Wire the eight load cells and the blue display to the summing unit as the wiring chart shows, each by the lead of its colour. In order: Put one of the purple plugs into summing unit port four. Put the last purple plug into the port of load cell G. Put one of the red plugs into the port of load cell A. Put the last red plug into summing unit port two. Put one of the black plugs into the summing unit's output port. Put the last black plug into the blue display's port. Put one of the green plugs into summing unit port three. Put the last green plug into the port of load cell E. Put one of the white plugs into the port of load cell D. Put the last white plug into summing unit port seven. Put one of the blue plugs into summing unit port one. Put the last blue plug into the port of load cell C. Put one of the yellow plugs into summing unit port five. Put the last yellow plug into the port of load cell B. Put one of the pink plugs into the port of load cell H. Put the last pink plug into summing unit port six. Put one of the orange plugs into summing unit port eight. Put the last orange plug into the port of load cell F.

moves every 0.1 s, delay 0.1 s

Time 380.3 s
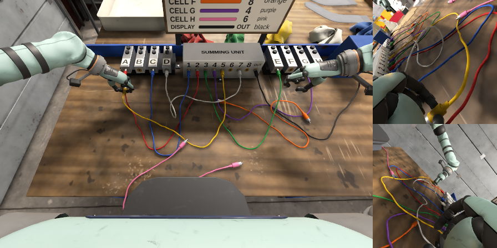C563 R579597329471595504406470514014t514521591i514558592m505536562e631549257 L440621343500600501400500500002t513471590i516452592m506463553e383553285 E500557

L482513486
L492517493
L498519497
L499517499t503484491i503517489m500500499
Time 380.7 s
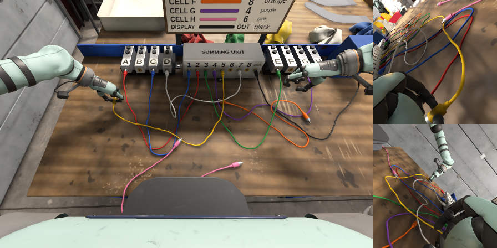C563 R579597329471596504406470514014t514521591i514558592m505536562e631549257 L432627337500600500400500500002t513471590i516452592m506463553e379555280 E500557

L500510499t501494498i501506497m500500499
Lt500501500i500499500m500500501
Lt500501500m500500501
Lt500502500i500498500
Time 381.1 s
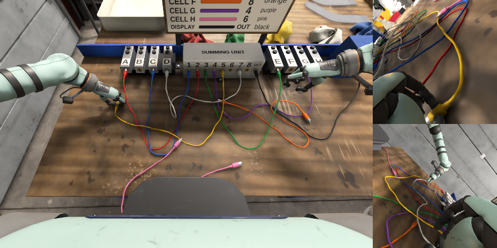C563 R579597329471596504406470514014t514521591i514558592m505536562e631549257 L431632337500600500400500500003t513472591i516451593m506463553e380558280 E500557

Lt500502499i500498499
Lt500505500i499494499m500500501
Lt500510501i499489499m500501504
Li498491499m500500505
